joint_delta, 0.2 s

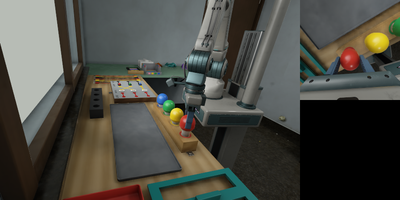R joints -51 22 2 125 -2 34 71, 297 321 111, 0 0 -100, -26 -96 1, 56. Torso joints 497. Camera 525 828 408, -13 -91 -39, -99 11 8

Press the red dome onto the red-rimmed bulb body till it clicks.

R501499500500501501499499
